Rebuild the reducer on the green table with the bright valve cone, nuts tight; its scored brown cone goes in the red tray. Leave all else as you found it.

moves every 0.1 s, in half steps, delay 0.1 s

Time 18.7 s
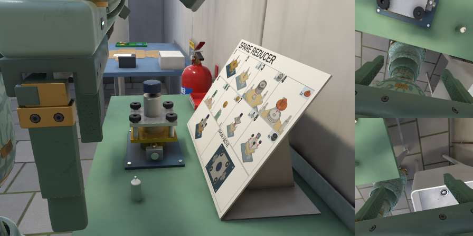C523 R479535301499600500516500401110e463509365 L451543400500600500516500401110e441477470

hold
B502502499
B506507497
L501500502 B512513495
R501498504 L501500504 B517518493
B520520491
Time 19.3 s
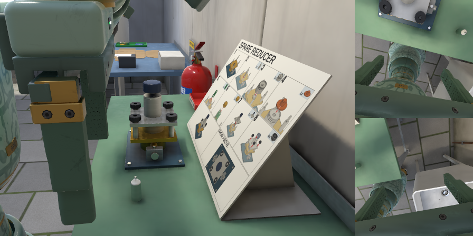C523 R481535303499600500515500401110e465509367 L454543403500600501515501401110e444477473

B518519491
B514515493
B509509496
hold
hold
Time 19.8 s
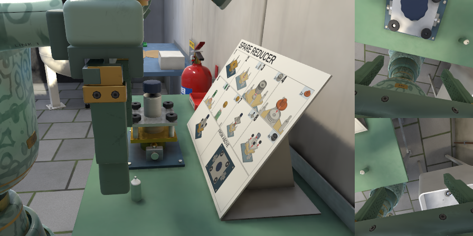C523 R485535310499600500513500401110e471508374 L461543410499600500513500401110e453477480

hold
hold
hold
hold
hold
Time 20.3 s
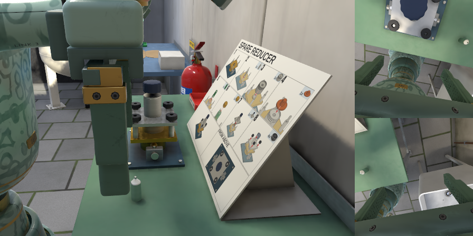C523 R485535309499600500513500401110e471508374 L460543409499600500513500401110e453477480

hold
R498500501
Re497502499 L500502500e500498500
R500502500e496502500 Le502496499
Re493500498 Le501492497
Re491500499 Le499492498
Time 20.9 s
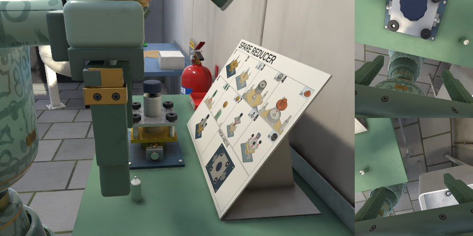C523 R485535309499600500513500401110e471509374 L461544409499600500513501401110e453477480

Re490500497 Le499490498
Re489502498 Le499488498
Re486500497 Le499486498
Re483500495 Le499486498
Re483500495 Le499486498
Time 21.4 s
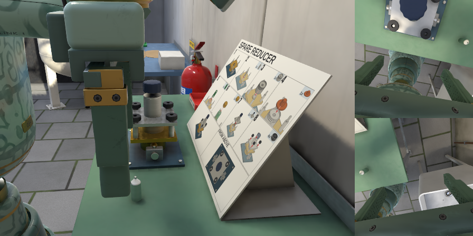C523 R485535309499600500513500401110e468508373 L460543409499600500512501401110e453474479

Re483500495 Le499486498
Re483500495 Le499486496
Re483500494 Le499486496
Re481500494 Le499488496
Re481498494 Le499488496
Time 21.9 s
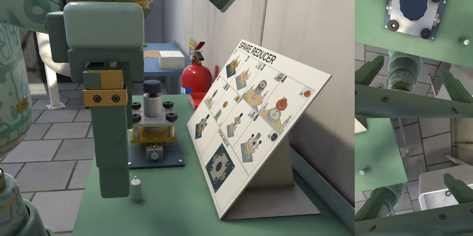C523 R485535309499600500513500401110e464508372 L460544409499600500512501401110e453470478

R498498501e483498494 Le499488498
Re487500494 L498498501e499490498
Re490498495 Le499492498
hold
hold
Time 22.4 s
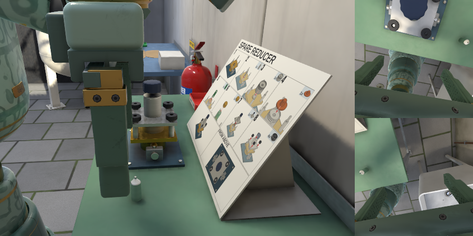C523 R485535309499600500513500401110e460508371 L460543409499600500512501401110e452467478

L500498500
hold
hold
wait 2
R496496495497502503500
R491490486492504507500
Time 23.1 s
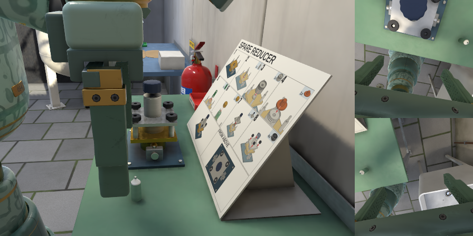C523 R485535309499600500513500401110e460508371 L460543409499600500512500401110e452467478

R487484475484504510500
R481478465477506513500
R476470458470510517500e496524478
R470462453465514521500e495528474
R466450449458516526500e495530470
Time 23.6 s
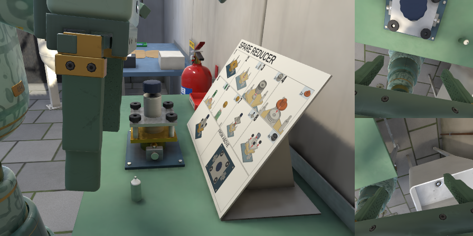C523 R481531302489598484508485401110e459511368 L460543409499600500512500401110e452467478

R464438447451516529500e493532469
R464424454443518530500e490536467
R463410463434520530500e487540464
R465398474424522532500e483544459
R470388494417522530500e480546456
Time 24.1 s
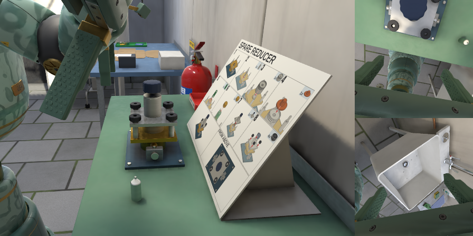C523 R473513290461575447503443418110e457519360 L460543409499600500512500401110e452467478

R479382518409522531500e476548453
R488382547402520530500e471550451
R496388580395516528500e466550449
R504404616390510526500e461548446
R512422649384508528500e460542444
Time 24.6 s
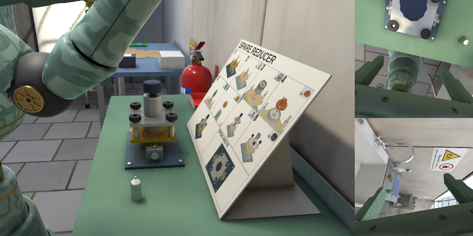C523 R468484299438504422514402484110e451531348 L460543409499600500512500401110e452467478

R519438685378514534500e468530435
R523466719373528538500e479514427
R527514746369544533500e489498419
R522580750363554516500e497482411
R499632724359550488500e510462407
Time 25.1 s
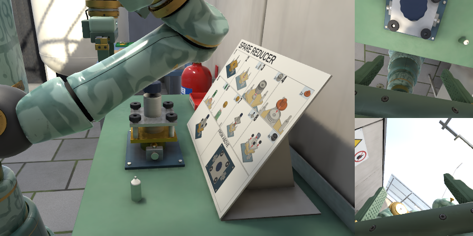C523 R474472349441422479546446570110e444537331 L460543409499600500512500401110e452467478

R461644668363530452500e526434403
R432624600372506424500e539402405
R428608537380494410500e541382408
R448602487390494408500e528378415
R479602448400498413500e512382421
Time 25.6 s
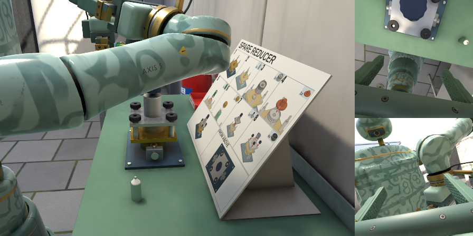C523 R464505386421485560558512580110e450519308 L461543409499600500512500401110e452467478

R507592421410504418500e497390429
R526576403421508425500e484400433
R538558394430510432500e473414439
R542540393440512437500e469426450
R541526397450510444500e464438456
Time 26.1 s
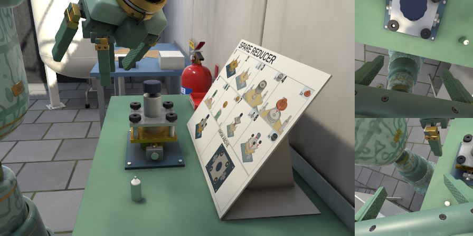C523 R466527366447576537575523562110e448493290 L460543409499600500512500401110e452467478

R536512406459510451500e462450461
R532504418465510457500e465462468
R526498433472508464500e469470475
R520494446479506472500e473478480
R515494458485506478500e477484485
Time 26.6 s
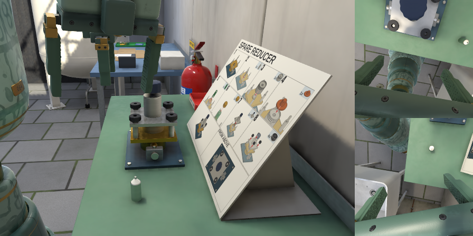C523 R475531343487599508587507548110e439481280 L460543409499600500512500401110e452467478

R511496472490504484500
R505496485493502492500
R502498495497500497500
R500498500
hold
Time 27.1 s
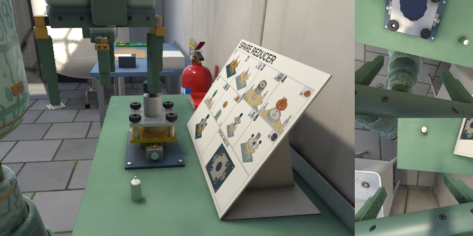C523 R478530336500600500589500545110e435479277 L460543409499600500512500401110e452467478

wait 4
R498498501
hold
hold
hold
L503504520500544500500
R498500505500502500500 L506508538500588500500
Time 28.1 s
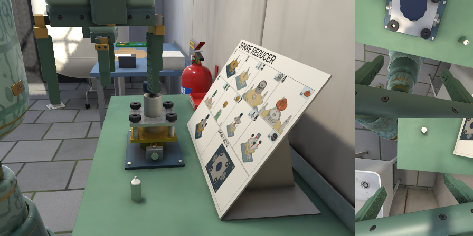C523 R478530336500600500589500545110e435479277 L460543409500600500510500400110e452467478

R498504535500514500500 L508512550500610500500
R495510568500528500500 L508510550500610500500
R495516596498540501500 L507512549500612500500
R493520613498546501500 L507512549500612500500e483550547
R492520622500548500500 L507510549501610497500e479552548
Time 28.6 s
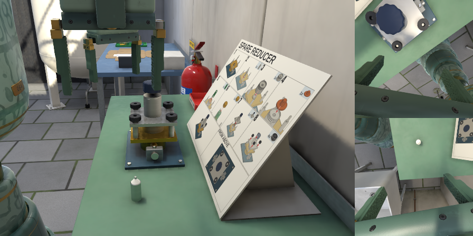C523 R477532351500600500597500525110e443481284 L462546421499600500423499436110e450477490

R492520622499550498460 L507510549501610497500e478544544
R491518620499550498460 L509510548500612500500
R491520620500550500460 L507512549500612500500
R494520622502550499465 L507510549500610500500
R492520618502550499500 L506510547502610499460
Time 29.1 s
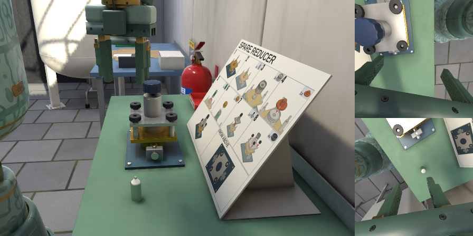C523 R475538383500600499598500480036e462488309 L465549434500600499405500530110e444489502

R492516599502542499500 L506510547502612499460
R493512575500532500500 L506512547502612499460
R496508542499518498500 L506510547500610500464
R499502515 L508510546500610500500e466534530
R500500500502500499500 L508510546499612498500e465536526
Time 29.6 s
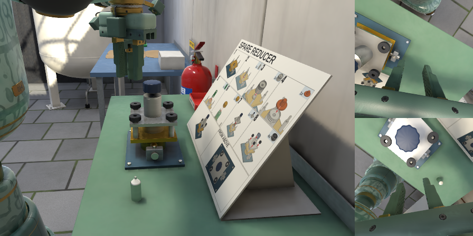C523 R473541402500600499588500453035e468494331 L467552446499600500474500596036e436497511

L506512547501612497500e466534523
L507510549502612499500
L507510549502612499500
L507510549500612500500
L506510545500604500500
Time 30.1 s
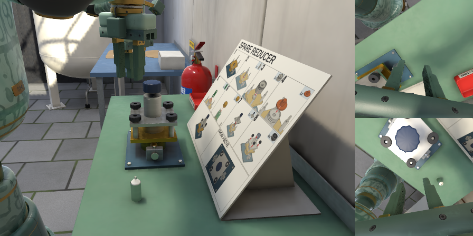C523 R473541402500600500589500454035e468494330 L469555459500600500567500574036e428505517

L503506526500566500500
L502502510502526499500
hold
L499500498500500500500
hold
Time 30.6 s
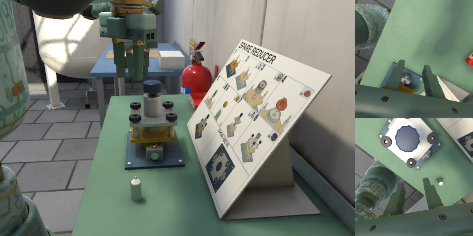C523 R473541402500600500589500454035e468494330 L470556463500600500591500542036e424507519

hold
R503526509500492500500
R506554517500486500500
R506576521500484500500
R506580517500486500500
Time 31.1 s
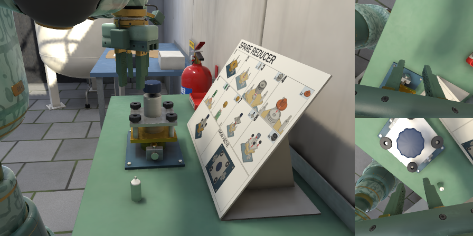C523 R474548405500600500591500460035e468497332 L470556463500600500591500542036e424507519

R502576510500488500500
R501566504501492497500
R499552503
R500536500
R500518500
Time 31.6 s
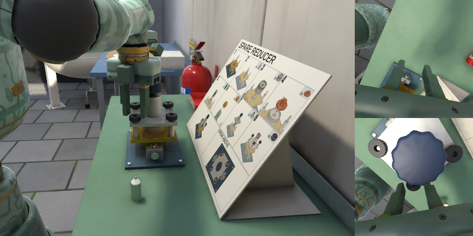C523 R475565407500600500594500467035e465507335 L470556463500600500591500542036e424507519

hold
hold
R498498501500500500465
hold
hold
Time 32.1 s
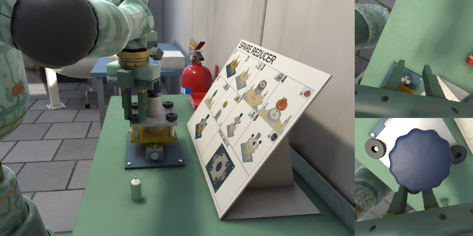C523 R475567407500600500594500466026e464509335 L470556463500600500591500542036e424507519

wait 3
R502498499500450500500
R502498499501400502500
R502498499501376502500
R502498499501376502500
R502498499501374502500
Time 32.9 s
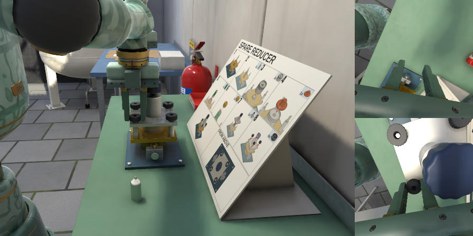C523 R475567407500600500598500522026e466504335 L470556463500600500591500542036e424507519

R502498499500374500500
R503498501500374500500
R504498500500374500500
R504498500500374500500
R504496500500374500500
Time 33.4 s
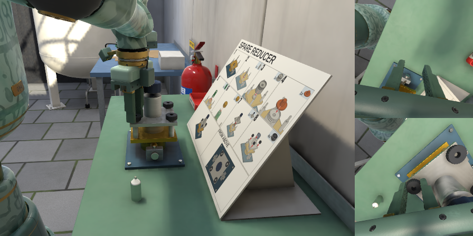C523 R474567407500600500523500597026e468495337 L470556463500600500591500542036e424507519

R504496500500374500500
R505496502500374500500
R505496502500372500500
R505496502502372499500
R505496502502374499500
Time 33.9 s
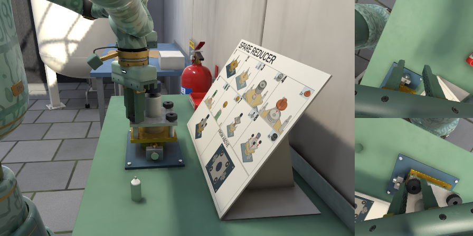C523 R474567407500600499422500563026e470487339 L470556463500600500591500542036e424507519

R505496502502374499500
R505496502502374499500
R503496503500374500500
R503496503500374500500
R503496503501374502500
